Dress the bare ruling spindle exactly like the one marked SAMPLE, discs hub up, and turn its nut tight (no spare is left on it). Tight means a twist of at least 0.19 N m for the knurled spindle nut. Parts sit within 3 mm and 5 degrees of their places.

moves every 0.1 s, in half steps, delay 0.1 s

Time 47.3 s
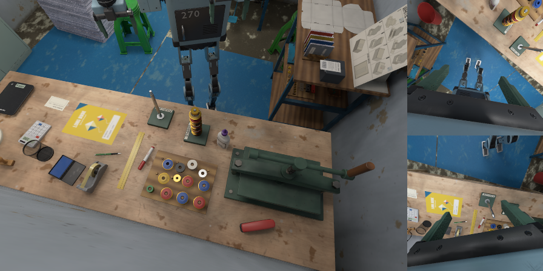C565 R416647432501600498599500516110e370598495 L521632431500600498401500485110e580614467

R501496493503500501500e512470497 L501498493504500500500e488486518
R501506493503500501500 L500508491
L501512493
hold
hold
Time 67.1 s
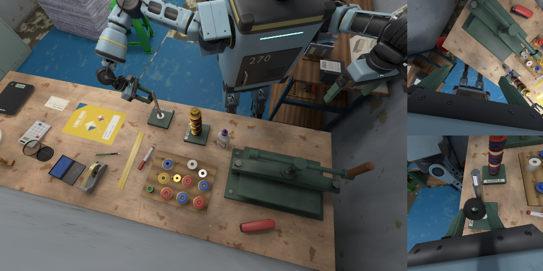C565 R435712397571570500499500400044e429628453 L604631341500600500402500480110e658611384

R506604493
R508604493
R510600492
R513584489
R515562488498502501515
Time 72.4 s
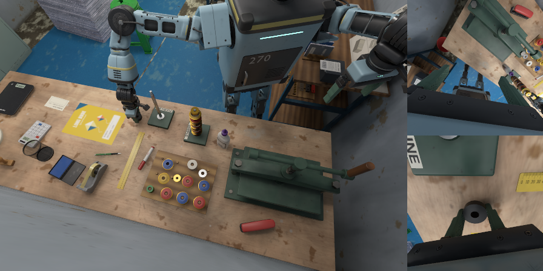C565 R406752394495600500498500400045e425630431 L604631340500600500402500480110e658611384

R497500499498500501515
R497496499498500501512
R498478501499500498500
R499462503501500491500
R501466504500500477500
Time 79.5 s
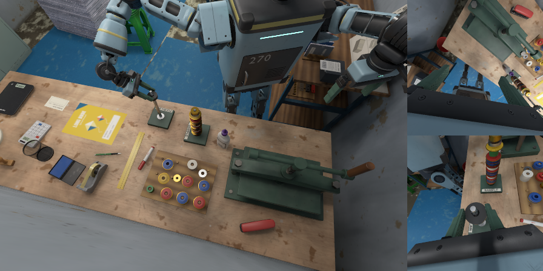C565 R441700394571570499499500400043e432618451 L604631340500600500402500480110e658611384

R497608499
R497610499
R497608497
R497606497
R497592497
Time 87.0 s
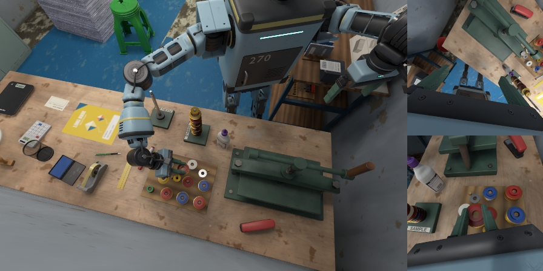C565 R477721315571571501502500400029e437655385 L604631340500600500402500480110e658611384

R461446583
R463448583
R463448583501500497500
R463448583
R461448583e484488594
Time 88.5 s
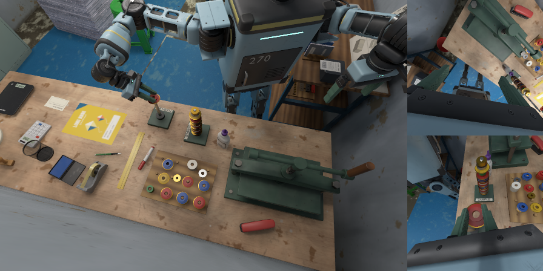C565 R446686384571571498498499400029e429642458 L604631340500600500402500480110e658611384

R476506554
R487504528
R495502508
hold
hold
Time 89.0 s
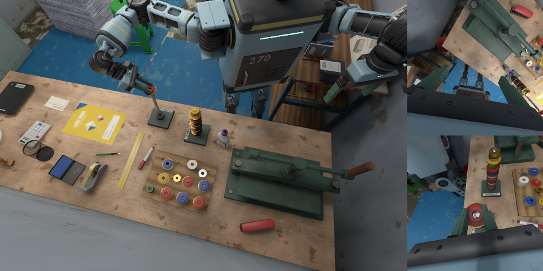C565 R441687394571571499498500400029e432641466 L604631340500600500402500480110e658611384

hold
hold
R499498498
R501496497
R501496497
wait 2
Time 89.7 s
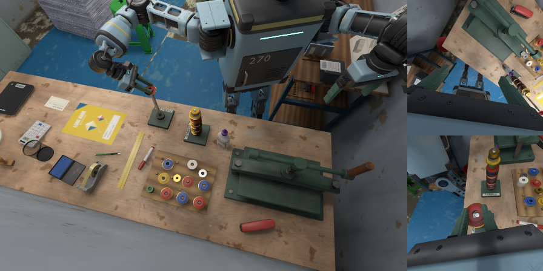C565 R441686393571571499498500400029e432641466 L604631340500600500402500480110e658611384

hold
R500510500
R500522500
R500528500e497514497
R500530500
R500530500
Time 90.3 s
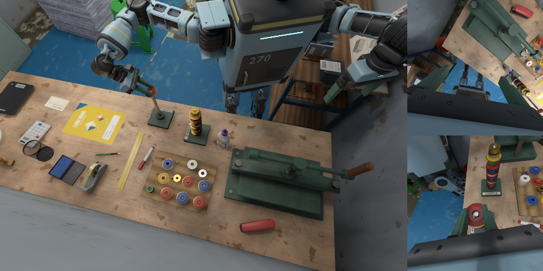C565 R441691393571571499498500400029e432642466 L604631340500600500402500480110e658611384

R500532500
R500540500
R500554500
R500574500
R500592500
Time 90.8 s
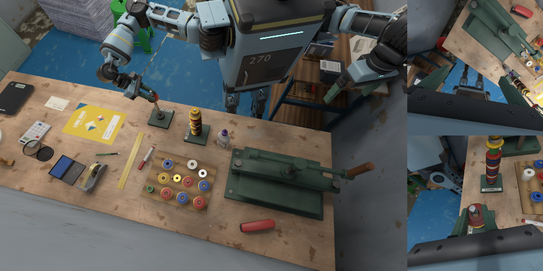C565 R441702393571571499498500400029e431645465 L604631340500600500402500480110e658611384

R500600500e491532478
R502602499e490534474
R502600499e490532469
R502596499e490532468
R502580499e493528471
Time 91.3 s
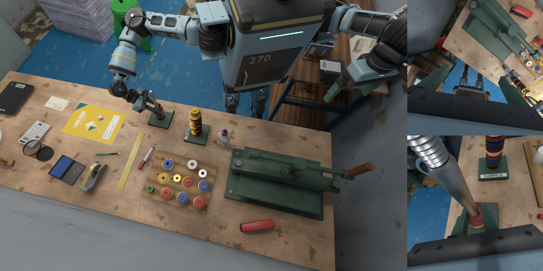C565 R441729393571570499498500400029e429652458 L603631340500600500402500480110e658611384

R502556499500500500515e496520478
R502530499500500500514e498512488
hold
hold
hold
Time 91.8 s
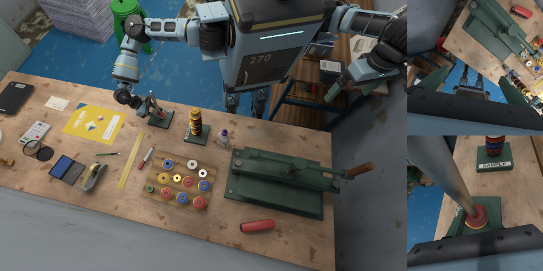C565 R442739393571570499499499400043e427657453 L604631341500600500402500480110e658611384

hold
hold
hold
R490486502
R478470500500500500519
R461470493
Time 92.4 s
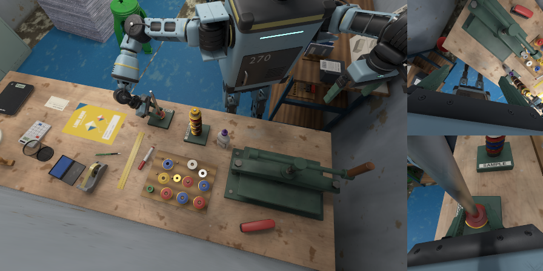C565 R441738393571570499499500400043e427657453 L604631340500600500402500480110e658611384

R453480484
R472490455500506500500
R504496426500514500500
R525500409500516500500e492510456
R534502405500516500500e492508452
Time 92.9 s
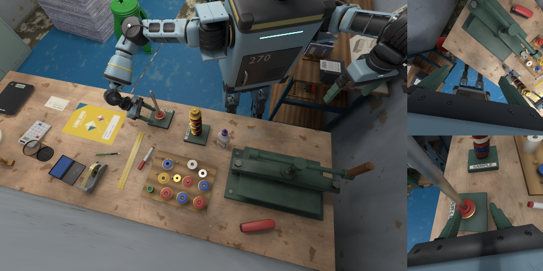C565 R434734384571570495494500400062e426656447 L603631340500600500402500480110e658611384

R537502402500516500500e493504443
R537502402500516500500
R535500401500516500500e494484429
R535498401498516501500e496468418
R534502404499516503500e502468416
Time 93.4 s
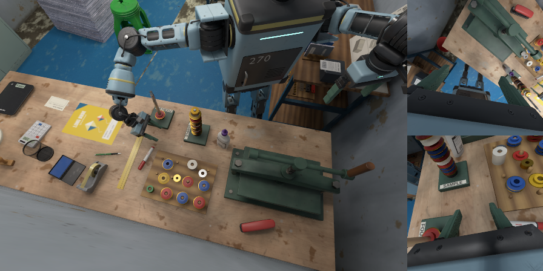C565 R444734358570570485479500402062e424656430 L604631340500600500402500480110e658611384

R534506405501516502500e506480414
R536500398500516500500
R534502405500516500500
R529502425500512500500
R520500445498510501500
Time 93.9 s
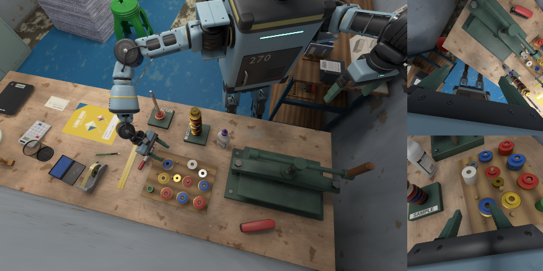C565 R454735332566571476465501406062e426651408 L604631340500600500402500480110e658611384

R510500470
hold
hold
hold
hold
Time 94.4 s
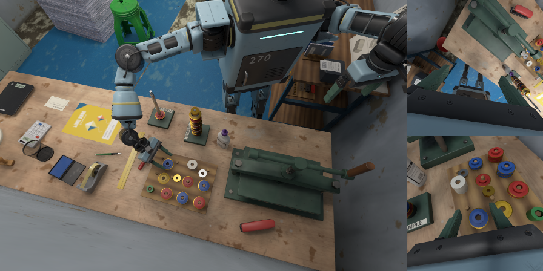C565 R457735324565571472461500408062e428651403 L604631340500600500402500480110e658611384

hold
hold
R499504503
hold
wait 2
R499508498499514498500
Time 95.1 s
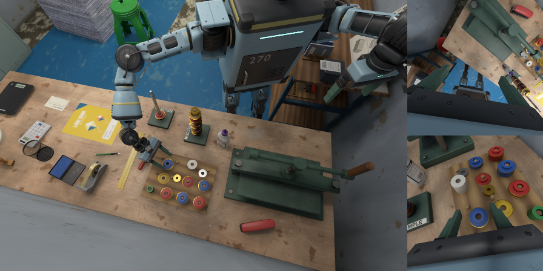C565 R457736325565571472461500408062e428651403 L604631340500600500402500480110e658611384

R499520498499526498500
R497532499500528500500
R497540499500524500500
R499546496500514500500
R499548498
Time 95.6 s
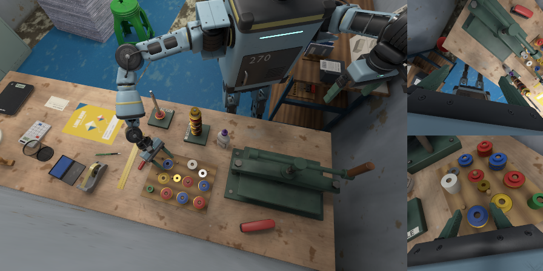C565 R456742324559570461445500417062e427652404 L604631341500600500402500480110e658611384

R498530501
R498510501
hold
R500502500501500502478
hold
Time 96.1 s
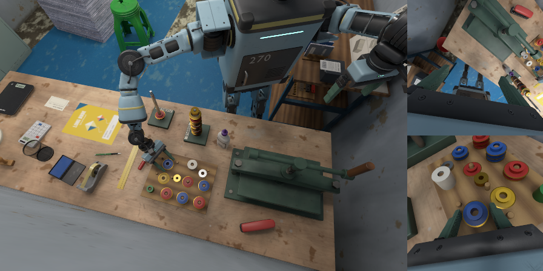C565 R456748324559570459443500418062e429654400 L604631341500600500402500480110e658611384

hold
hold
hold
hold
R500478500
R500450500
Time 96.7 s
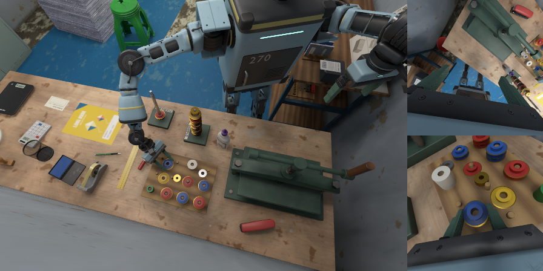C565 R456747324558571460443500418048e428653402 L604631340500600500402500480110e658611384

R500420506499498498500
R499406520499494498500
R492408541500486500500
R489418560500478500500
R487424571502474499500
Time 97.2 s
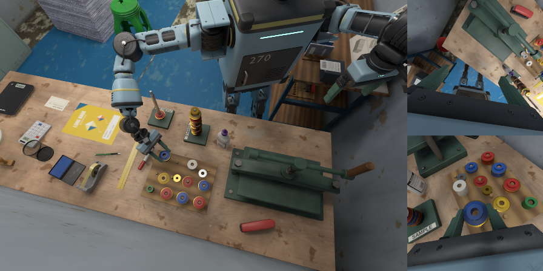C565 R455726330560571463449499414048e424650416 L604631340500600500402500480110e658611384

R486424574501472497500
R486426576499472498500
R488426575499470498500
R486424576502470499500
R486426576502472499500
